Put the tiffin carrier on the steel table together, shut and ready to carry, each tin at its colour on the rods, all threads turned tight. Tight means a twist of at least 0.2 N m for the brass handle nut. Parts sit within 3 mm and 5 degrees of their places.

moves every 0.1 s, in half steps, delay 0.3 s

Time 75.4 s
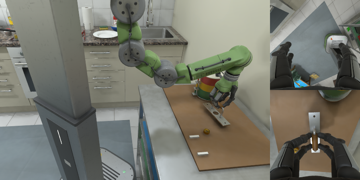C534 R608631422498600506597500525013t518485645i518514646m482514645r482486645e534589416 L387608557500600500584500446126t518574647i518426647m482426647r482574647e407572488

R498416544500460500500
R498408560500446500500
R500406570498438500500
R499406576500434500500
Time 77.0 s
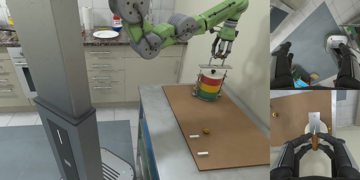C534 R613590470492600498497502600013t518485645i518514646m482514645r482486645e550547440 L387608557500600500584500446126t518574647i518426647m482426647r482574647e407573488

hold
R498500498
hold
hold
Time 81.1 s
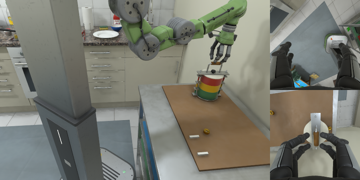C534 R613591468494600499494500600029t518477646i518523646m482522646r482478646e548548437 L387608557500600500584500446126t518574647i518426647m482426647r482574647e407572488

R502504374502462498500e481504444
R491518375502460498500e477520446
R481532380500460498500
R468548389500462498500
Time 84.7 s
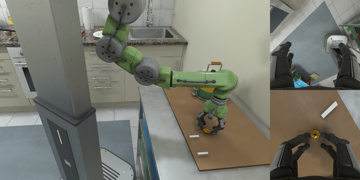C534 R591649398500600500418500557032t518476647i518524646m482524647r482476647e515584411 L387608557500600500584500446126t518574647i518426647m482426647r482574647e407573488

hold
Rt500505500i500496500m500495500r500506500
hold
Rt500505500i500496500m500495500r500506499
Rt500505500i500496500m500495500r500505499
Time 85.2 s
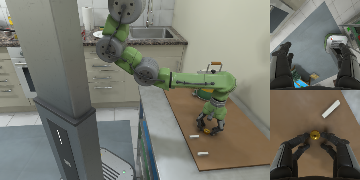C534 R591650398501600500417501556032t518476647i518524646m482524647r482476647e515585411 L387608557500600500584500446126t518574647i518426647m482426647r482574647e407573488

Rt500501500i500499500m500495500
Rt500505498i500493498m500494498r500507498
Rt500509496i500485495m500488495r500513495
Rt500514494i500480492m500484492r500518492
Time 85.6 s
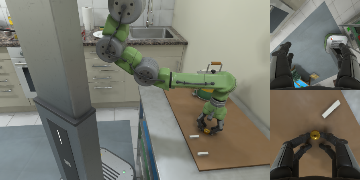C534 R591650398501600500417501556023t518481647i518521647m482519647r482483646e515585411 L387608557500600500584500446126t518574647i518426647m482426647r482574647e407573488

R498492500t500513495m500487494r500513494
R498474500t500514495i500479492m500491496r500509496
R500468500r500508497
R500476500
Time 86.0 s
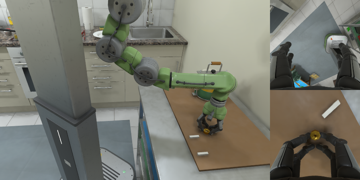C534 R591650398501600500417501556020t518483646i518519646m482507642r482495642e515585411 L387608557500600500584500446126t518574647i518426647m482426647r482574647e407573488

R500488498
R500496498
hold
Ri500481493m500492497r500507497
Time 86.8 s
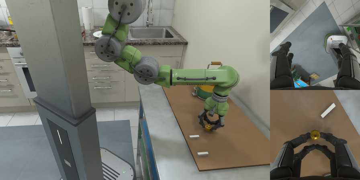C534 R591644398501600500417501556020t518483646i518519646m482507643r482495643e515583411 L387608557500600500584500446126t518574647i518426647m482426647r482574647e407573488

R524420528t500511496i500483494m500495498r500505498
R540416550
R556422571
R565430584500498502500
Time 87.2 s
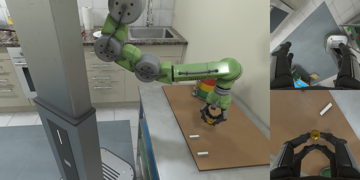C534 R593634400501600500417501556020t518483646i518519646m482507643r482495643e516580411 L387608557500600500584500446126t518574647i518426647m482426647r482574647e407573488

R568436589
R568436589502498500500t500511496i500484494m500495498r500504498
R568436591m500496498
R566440592502498498500
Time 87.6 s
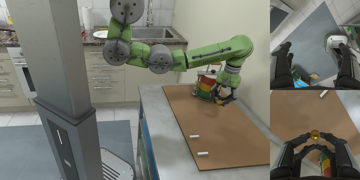C534 R607616417500600499417500556020t518483646i518519646m482507643r482495643e532570416 L387608557500600500584500446126t518574647i518426647m482426647r482574647e407573488

R564444594500496498500
R559448598500496498500
R557454606502496498500
R550466611502494498500
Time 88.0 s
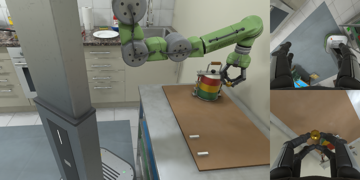C534 R621603437500600499416500554020t518483646i518519646m482507643r482495643e548559424 L387608557500600500584500446126t518574647i518426647m482426647r482574647e407573488

R540480616502492498500
R528494611502492498500
R519510596502492498500
R513528572
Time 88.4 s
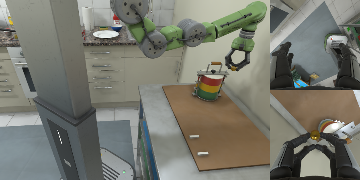C534 R632595461499600500414500551020t518483646i518519646m482507643r482495643e561548437 L387608557500600500584500446126t518574647i518426647m482426647r482574647e407573488

R508544545502496498500
R504546522
R501536506
R500520498
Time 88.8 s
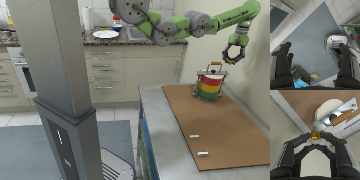C534 R635599478499600500412499547020t518483646i518519646m482507643r482495643e566544446 L387608557500600500584500446126t518574647i518426647m482426647r482574647e407573488

hold
hold
hold
hold
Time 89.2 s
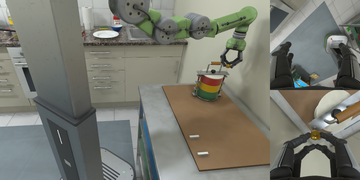C534 R636604479500600500411500546020t518483646i518519646m482507643r482495643e566547447 L387608557500600500584500446126t518574647i518426647m482426647r482574647e407573488

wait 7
R491500487
R486502479
R488504479e491510489
R493502487498500500500e496500496
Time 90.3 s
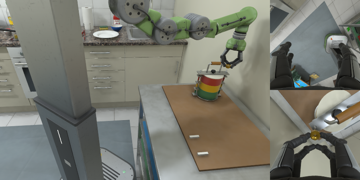C534 R636604479500600501411500546020t518483646i518519646m482507643r482495643e565548446 L387608557500600500584500446126t518574647i518426647m482426647r482574647e407573488

R497502494e500498498
Re500500500
R498500498
hold
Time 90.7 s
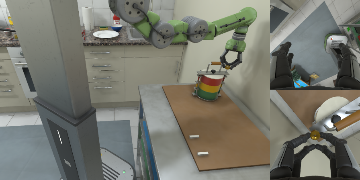C534 R634604475500600500411500546020t518483646i518519646m482507643r482495643e564550444 L387608557500600500584500446126t518574647i518426647m482426647r482574647e407572488

hold
hold
hold
hold
hold
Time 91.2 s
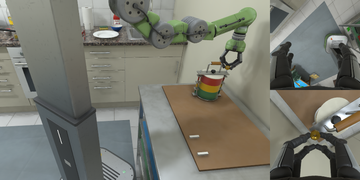C534 R634604475500600500411500546020t518483646i518519646m482507643r482495643e564550444 L387608557500600500584500446126t518574647i518426647m482426647r482574647e407572488

R500502498
R500502498502500500500
R498502498
R498504498
R498508500
R498510500
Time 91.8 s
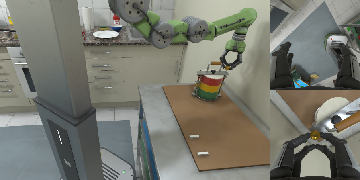C534 R634605475500600500411500546020t518483646i518519646m482507643r482495643e564550444 L387608557500600500584500446126t518574647i518426647m482426647r482574647e407572488

R498510500
R498510498
R498512498
R498512498
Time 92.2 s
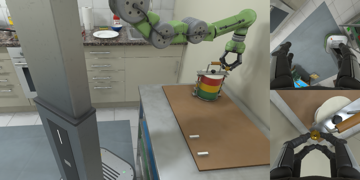C534 R634606475500600500411500546020t518483646i518519646m482507643r482495643e564551444 L387608557500600500584500446126t518574647i518426647m482426647r482574647e407572488

R498510498
R498506498
hold
hold
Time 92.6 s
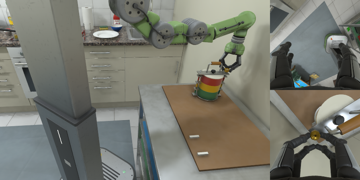C534 R634609475500600500411500546020t518483646i518519646m482507643r482495643e564552444 L387608557500600500584500446126t518574647i518426647m482426647r482574647e407572488

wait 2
R501502494500534500500
R505502490500568500500
R505502486500590500500
R505502484500604500500
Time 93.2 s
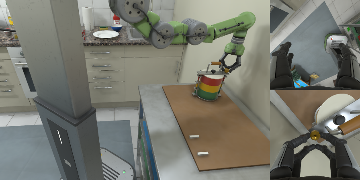C534 R634609475500600500413500549020t518483647i518519646m482507643r482495643e564552444 L387608557500600500584500446126t518574647i518426647m482426647r482574647e407572488

R504502482500612500500
R500502482500612502500
R498502482500612502500
R494502481500612500500
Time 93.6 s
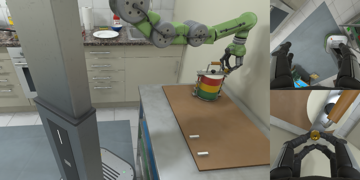C534 R636609473500600500463500593020t518483647i518519646m482507643r482495643e565555443 L387608557500600500584500446126t518574647i518426647m482426647r482574647e407572488

R490502483500612500500
R487502485500610500500
R487502487500598500500
R489502491500580500500
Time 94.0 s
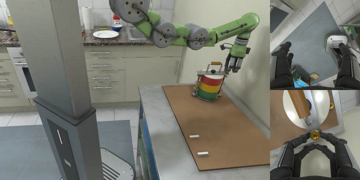C534 R636609469500600500543500590020t518483646i518519646m482507643r482495643e564559441 L387608557500600500584500446126t518574647i518426647m482426647r482574647e407572488

R492502495500548500500
hold
hold
hold
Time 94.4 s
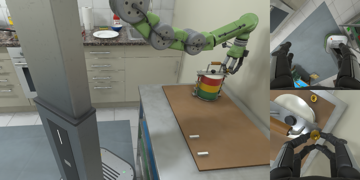C534 R634609467500600500589499545020t518483646i518519646m482507643r482495643e563563440 L387608557500600500584500446126t518574647i518426647m482426647r482574647e407572488

Rt500505498i500492497m500498499r500502499
R500500500500494500500t500501500i500499500m500499500r500501500
R504500502500466500500t500499500i500501500m500501500r500499500
R508500505500434500500t500499500i500502500m500502500r500498500
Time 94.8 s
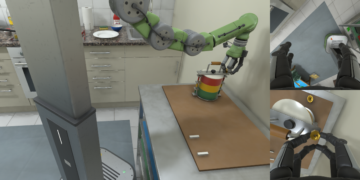C534 R634609467500600500590499543020t518483646i518519646m482507643r482495643e563563440 L387608557500600500584500446126t518574647i518426647m482426647r482574647e407572488

R509500509500406500500t500498500i500502500m500502500r500497500
R509500513500390500500t500498500i500502500m500503500r500497500
R505500514500386498500t500495500i500505500m500510502r500488502
R503500514502384498500i500504500m500512503r500487503
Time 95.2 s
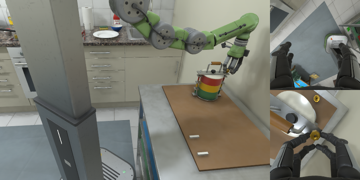C534 R635609468500600500564500577026t518480647i518522647m482509643r482493643e564559441 L387608557500600500584500446126t518574647i518426647m482426647r482574647e407572488

R499502516502384500500t500498500i500501500m500511503r500488503
R497500516500384500500r500493502
R491500513500384498500i500498500m500504501r500496501
R489500513500386498500
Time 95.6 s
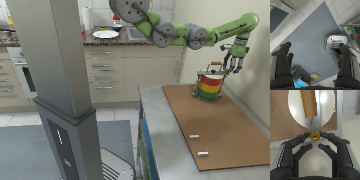C534 R636609471500600501495499600034t518476647i518526647m482518645r482482645e565556442 L387608557500600500584500446126t518574647i518426647m482426647r482574647e407572488

R487500511500398500500r500498500
R489498507500416500500
R492502501500450500500
hold
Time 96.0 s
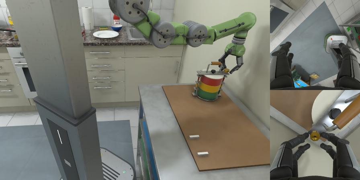C534 R634609475500600500417500556032t518476647i518524647m482523647r482477647e564553444 L387608557500600500584500446126t518574647i518426647m482426647r482574647e407572488

R498500498
hold
Rt500504500i500497500m500497500r500503500
Rt500506500i500495500m500495500r500505500
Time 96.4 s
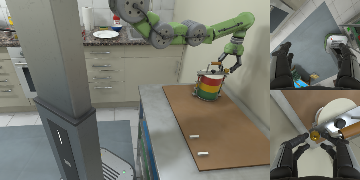C534 R633609475500600500407500537032t518476647i518524647m482524647r482476646e563553444 L387608557500600500584500446126t518574647i518426647m482426647r482574647e407572488

Rt500506500i500495500m500495500
R498500500502502500500t500506500i500495500m500495500r500505500
Rt500501499i500498500m500495500r500505500
R498502500500502500500t500504498i500497499m500497499r500502499
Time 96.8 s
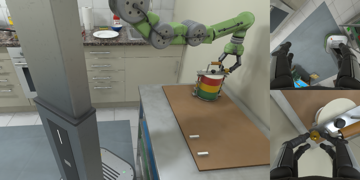C534 R633609475500600500407500537025t518480647i518521647m482521647r482479646e563553444 L387608557500600500584500446126t518574647i518426647m482426647r482574647e407572488

R498502498500508500500t500508497i500491497m500493497r500506498
R502502496500534500500t500512496i500486495m500488495r500511496e502488498 Le500500500
R507502493500566500500t500513495i500484494m500488495r500512495
R509502489500592500500m500492497
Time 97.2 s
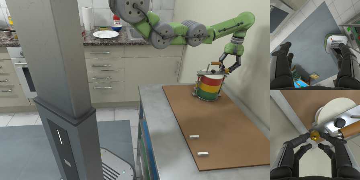C534 R633609475500600500408500540022t518481647i518519647m482515646r482484646e563554444 L387608557500600500584500446126t518574647i518426647m482426647r482574647e407572488

R509502487500608500500m500497499r500503499
R507502485500616500500r500502499
R504502482500616500500
R500500482500616500500
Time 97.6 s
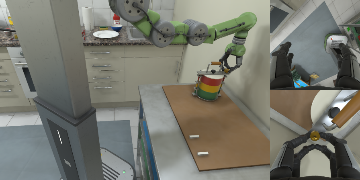C534 R636609473500600501448499585020t518482646i518519646m482506642r482493642e565553443 L387608557500600500584500446126t518574647i518426647m482426647r482574647e407573488

R498502482500616500500
R494502481500616500500
R490500483500614502500
R489502487500602502500
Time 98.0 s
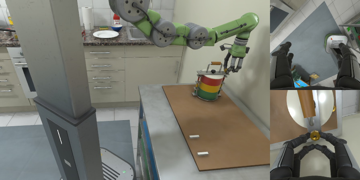C534 R636609470500600501530499595020t518482646i518519646m482506642r482493642e564557442 L387608557500600500584500446126t518574647i518426647m482426647r482574647e407573488

R489502489500584500500
R493500493500550500500
hold
hold
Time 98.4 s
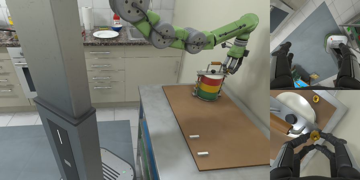C534 R634609467500600501587499550020t518482646i518519646m482506642r482493642e563562440 L387608557500600500584500446126t518574647i518426647m482426647r482574647e407573488

hold
Rt500506498i500492497m500499499r500501499
R500500498500494500500t499500500i500499500m500499500r500501500
R504500500500466500500t500499500i500501500m500501500r500499500
R508500505500434500500t500498500i500501500m500502500r500498500
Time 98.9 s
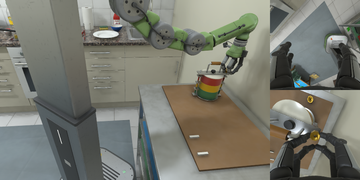C534 R634609467500600501590500543020t518482646i518519646m482506642r482492642e563562440 L387608557500600500584500446126t518574647i518426647m482426647r482574647e407573488

R509500509500408498500t500498500i500502500m500503500r500497500
R509500513500392498500t500497499i500502499m500503500r500497500
R505500514500384500500t500495499i500505499m500511502r500491502
R503500516500382500500t500497500i500504500m500512503r500489503
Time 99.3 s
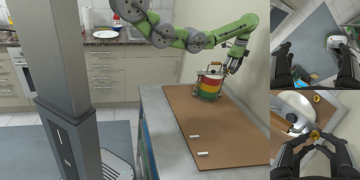C534 R635609468500600500571500570025t518480647i518521647m482507642r482491643e564560440 L387608557500600500584500446126t518574647i518426647m482426647r482574647e407573488

R499500516500384498500i500501500m500512503r500490503
R495500516502384498500r500493502
R491500513500384500500i500499500m500504501r500496501
R489502513500386500500m500503501
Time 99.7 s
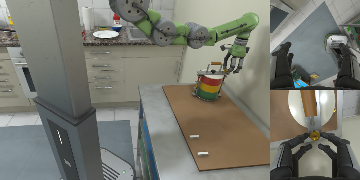C534 R636609472500600500484500599033t518476646i518525646m482519645r482481645e565555443 L387608557500600500584500446126t518574647i518426647m482426647r482574647e407573488

R487502511500398500500
R487500507500416500500
R492500501500450498500
hold
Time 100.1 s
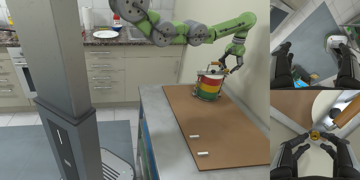C534 R634609475500600500418500557032t518476647i518524646m482523646r482477646e564553444 L387608557500600500584500446126t518574647i518426647m482426647r482574647e407573488

R498500498500498500500
hold
hold
R500502500t501503500i500498500m500498500r500502500
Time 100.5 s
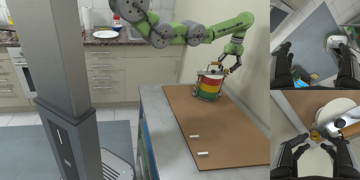C534 R633609475500600500407500537032t518476647i518524646m482524646r482477646e563553444 L387608557500600500584500446126t518574647i518426647m482426647r482574647e407573488

Rt501505500i500492500m500495500r500504500
R500502498502502500500t500505500i500496500
Rt500505500i500496500m500495500r500504500
R498500498500502500500t500501500i500501500m500495500r500504501
R500500498500508500500
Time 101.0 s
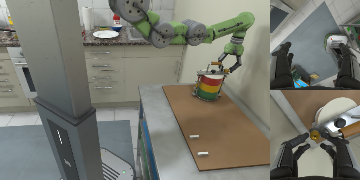C534 R633609476500600500407500537025t519479647i518521646m482521646r482479646e563553444 L387608557500600500584500446126t518574647i518426647m482426647r482574647e407573488

R502502496500534500500t500503499i500497499m500498499r500501499
R507502493500566500500t500508497i500491497m500494497r500506497
R509502489500592500500t500511496i500485495m500489495r500511495
R509502487500608500500t500512496i500484495m500488496r500511496
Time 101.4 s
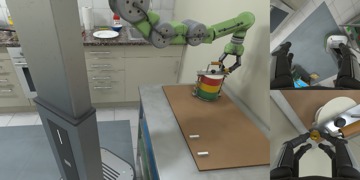C534 R634609475500600501409500542025t519480647i518521647m482516646r482483647e564553444 L387608557500600500584500446126t518574647i518426647m482426647r482574647e407573488

R505502484500614500500m500492497
R504500482500616500500
R500502482500616500500
R496502482500616502500
